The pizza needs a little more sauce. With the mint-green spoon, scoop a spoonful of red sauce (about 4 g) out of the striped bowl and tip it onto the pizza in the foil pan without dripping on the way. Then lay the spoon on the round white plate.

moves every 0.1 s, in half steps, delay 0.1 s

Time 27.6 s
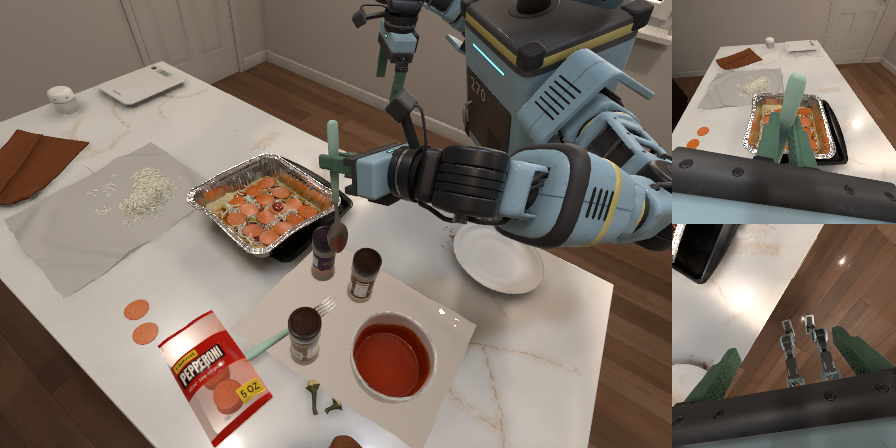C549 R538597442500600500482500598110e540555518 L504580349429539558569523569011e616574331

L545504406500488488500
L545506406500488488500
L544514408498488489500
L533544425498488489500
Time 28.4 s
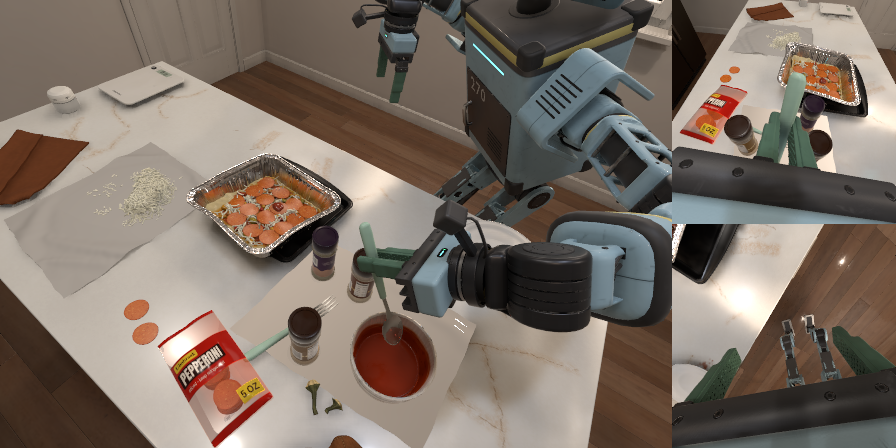C549 R538597442500600500482500598110e540555518 L517598317428553544559514580011e625577328

L497580495501496497500
L497570499503496501500
L496566505499498498500
L496574505476500477500
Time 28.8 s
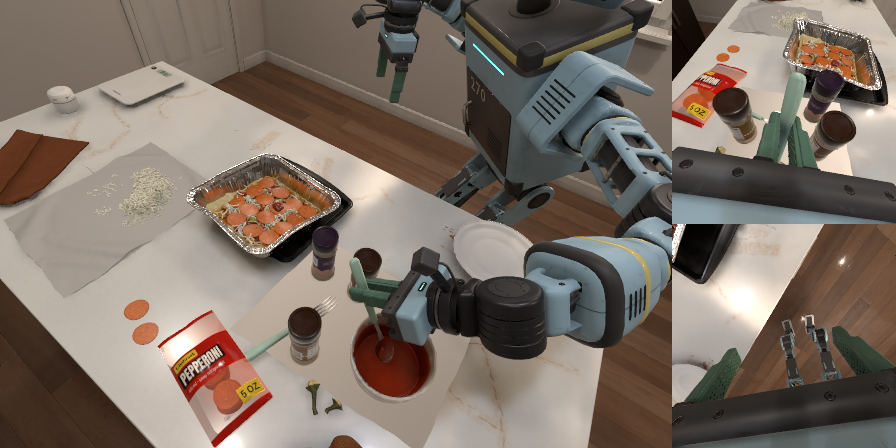C549 R538597442500600500482500598110e540555518 L516616316427554542556512582011e625581328

L499580503451502455500
L505552497439500444500
L508514490435500442500
L506464498440500446500e440438528
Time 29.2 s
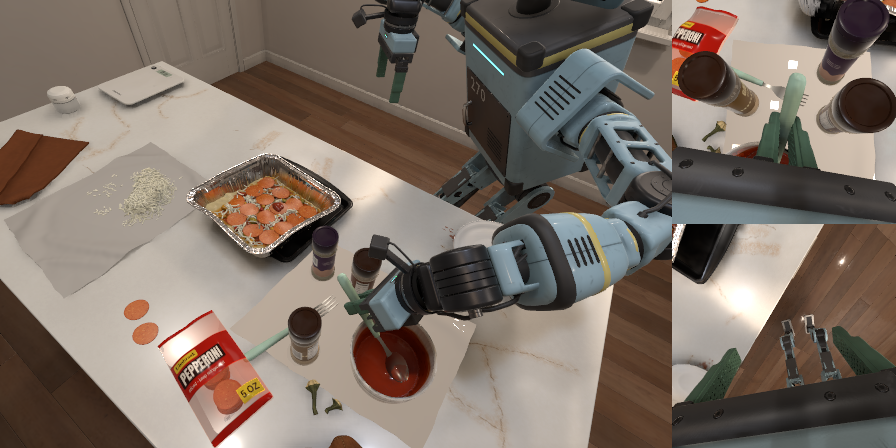C549 R538597442500600500482500598110e540555518 L517629317450585517563521575011e619577329

L503424517450498454500
L501426532456498459500
L500450538462498465500
L501480528476498477500
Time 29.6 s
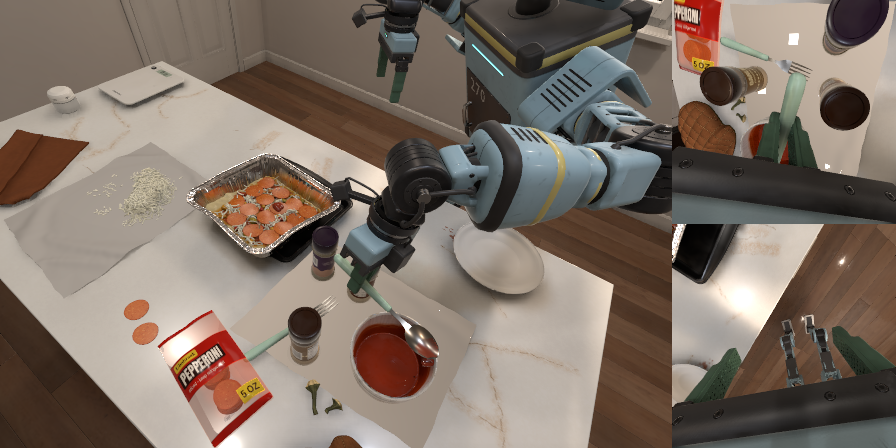C549 R538596442500600500482500598110e540555518 L517617321481597482571526566011e606563337

L500492512490500492500
hold
L502500499
hold
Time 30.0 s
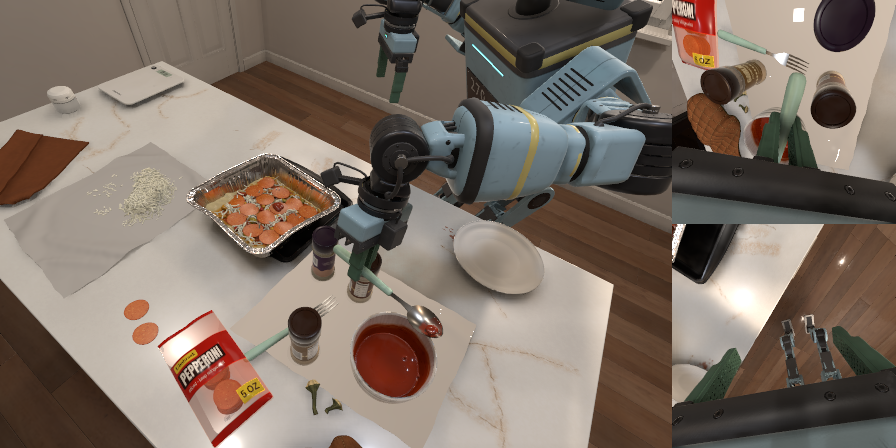C549 R538597442500600500482500598110e540556518 L517615323487596475572526564011e601559340

L498500501
hold
hold
hold
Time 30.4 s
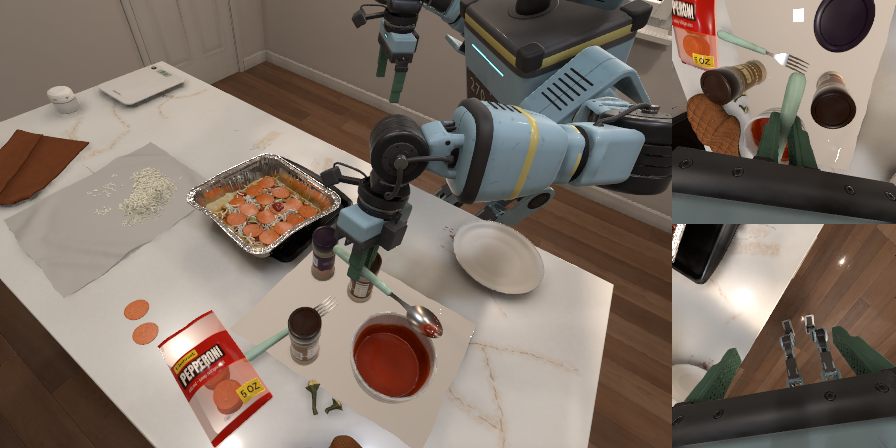C549 R538597442500600500482500598110e540556518 L517615323487596475572526564011e601559340

hold
hold
hold
hold
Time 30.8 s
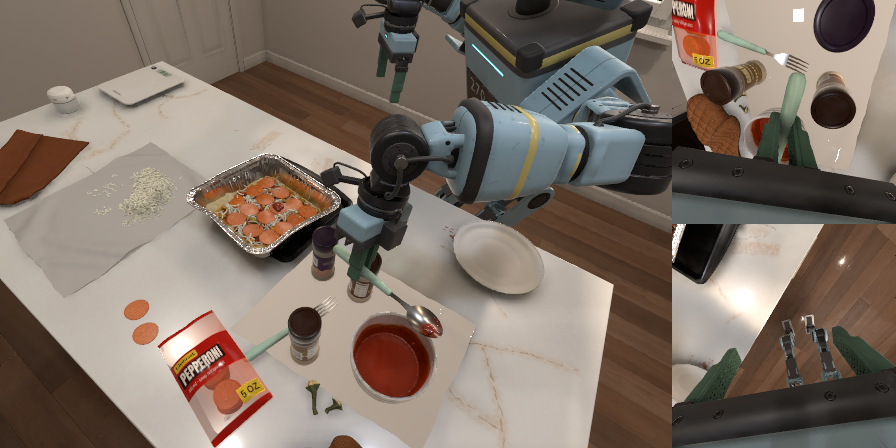C549 R538597442500600500482500598110e540556518 L517615323487596475572526564011e601559340

hold
L497500514499506498500
L493500530501516497500
L489500550502524499500
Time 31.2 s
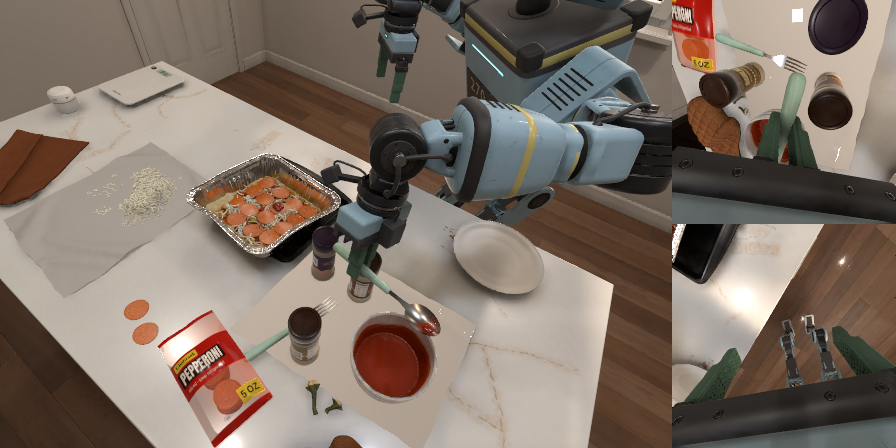C549 R538597442500600500482500598110e540556518 L517615325487596475574526561011e601559340

L485500562501530502500
L483500567501534502500
L484500569502536499500
L484500569502534499500
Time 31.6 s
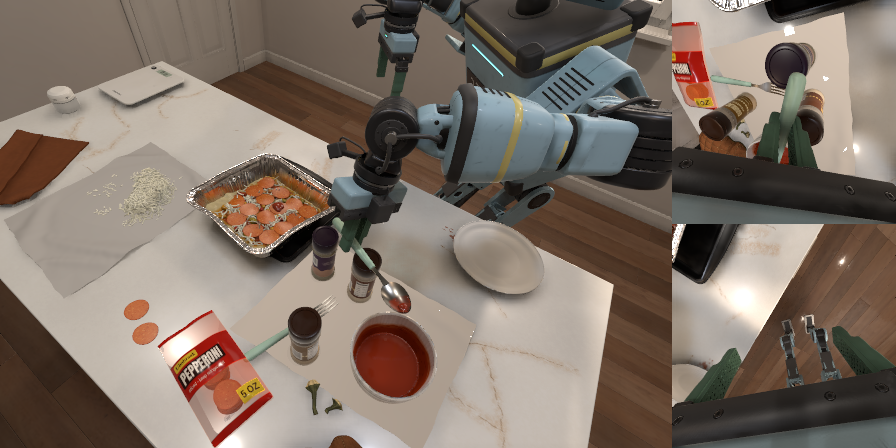C549 R538597442500600500482500598110e540556518 L514615339481596480587526543011e601558341

L484500569500534500500
L484500569500534500500e485502507
L484500569500534500500
L483502567502534499500
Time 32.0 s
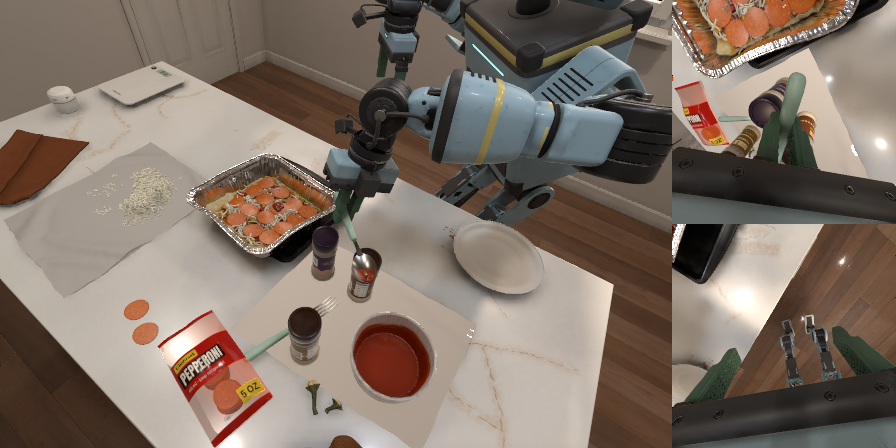C549 R538596442500600500482500598110e540555518 L511615354477596485595526519011e598557343

L483502570502534499500
L484500569501534502500
L485500571501534502500
L486500568502534499500
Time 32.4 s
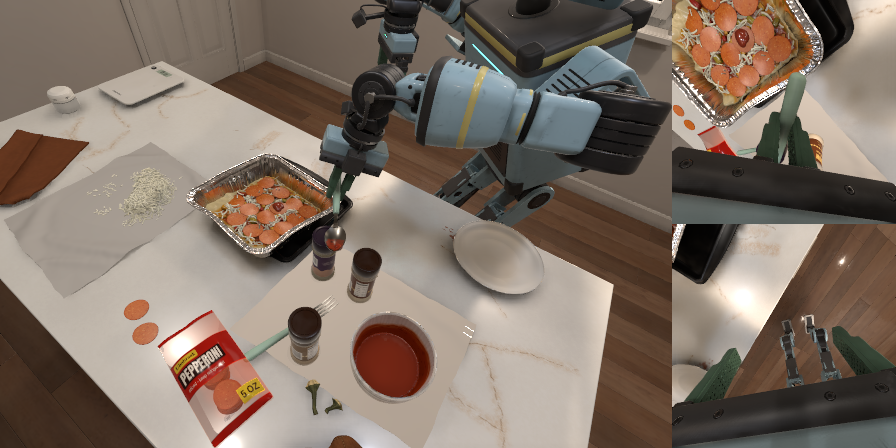C549 R538597442500600500482500598110e540555518 L507615370474596492596526493011e594557346

L484500569502534499500
L484500569500534500500
L487500570500534500500
L487500570501534502500
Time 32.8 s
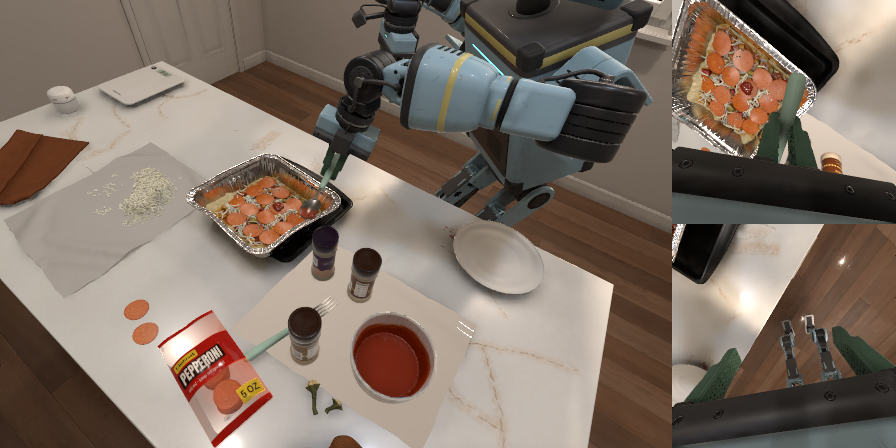C549 R538597442500600500482500598110e540555518 L504615385473596499592525469011e588556350

L484500569503532501500e471510521
L477498569513524501500
L466498566524512504500
L463496554531500504500
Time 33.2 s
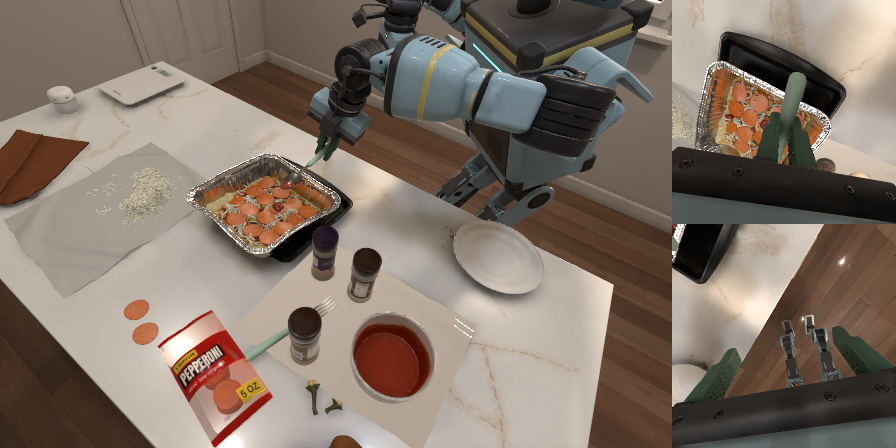C549 R538597442500600500482500598110e540555518 L500615400473596511583529452011e582557355

L465492541535490504500
L468486517544482506500
L475480497554478506500
L477476486558476506500
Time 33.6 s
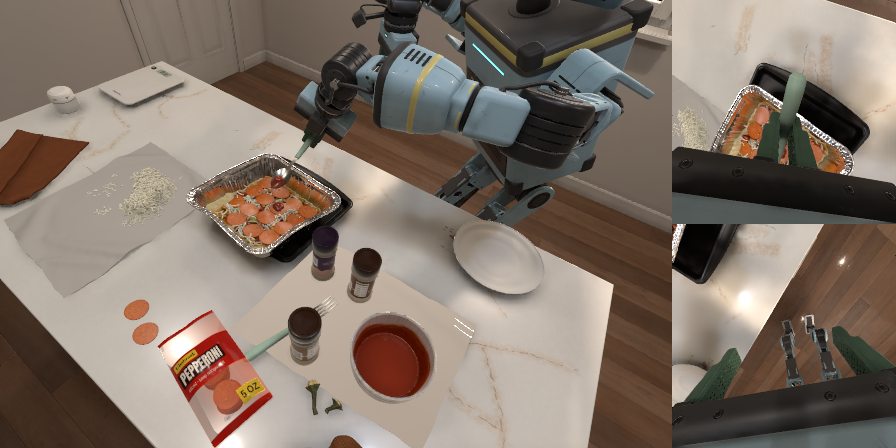C549 R538597442500600500482500598110e540555518 L493613408468588536585543471011e579563356

L479476485558476506500
L477474486558476506500
L477474486556478507500
L476472484556478507500
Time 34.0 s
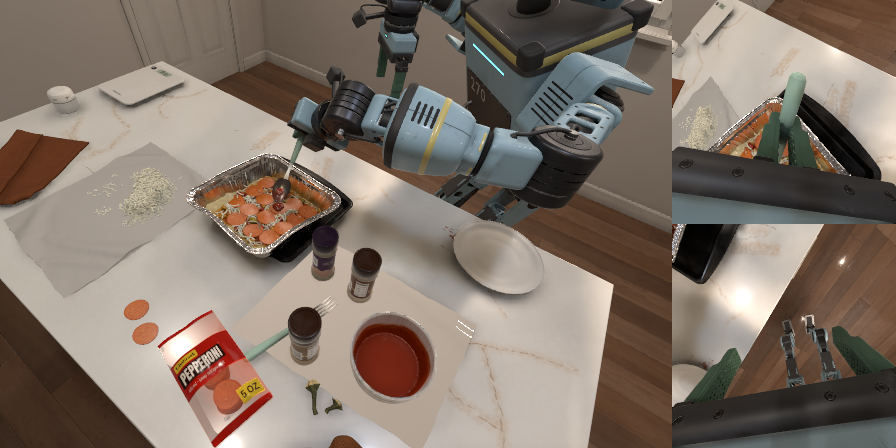C549 R538597442500600500482500598110e540555518 L488607404456563564586551508011e584573347

L475472483558476506500
L475472483558476506500
L478474483554480506500
L487484487533488503500
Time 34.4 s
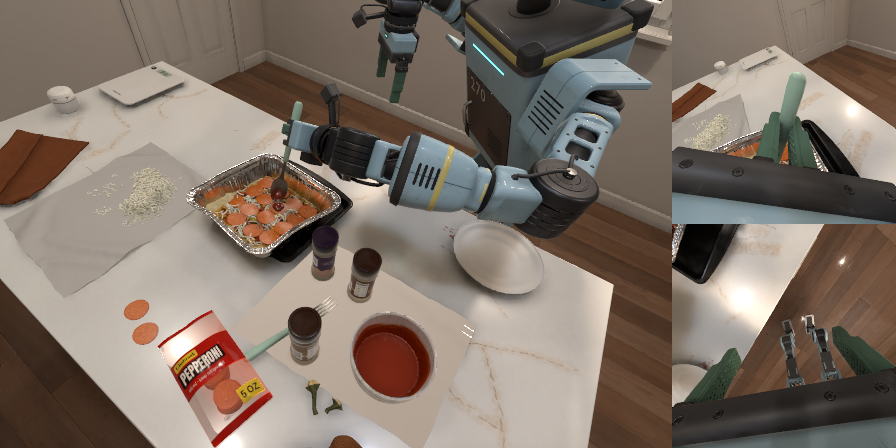C549 R538597442500600500482500598110e540555518 L482601401442531575579543544011e589585343

L495494496
hold
L501500502
hold
